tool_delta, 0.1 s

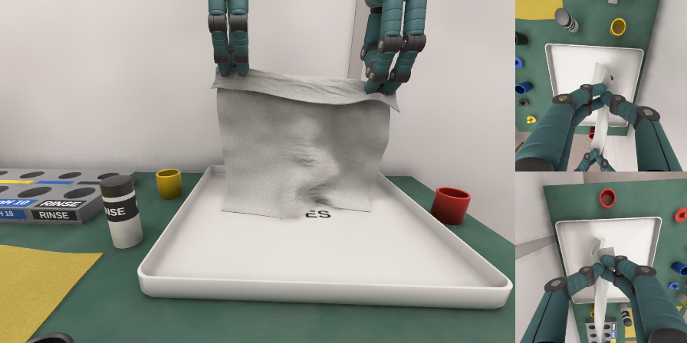R 152 1 327, 1 100 -1, -3 -1 -100, 0, tips 0 -4 141, 12 7 145, -12 5 145. L -30 -21 335, -1 100 0, 4 0 100, 0, tips 0 8 142, 12 -1 145, -12 -1 144. Base. Head 0 20. Camera 1001, 0 34 94, 100 0 0

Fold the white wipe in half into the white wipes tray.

R501485511500500500500t500519488i500481490m500480489 L502514510499500500500t500477486i500520488m500518490 B500500500
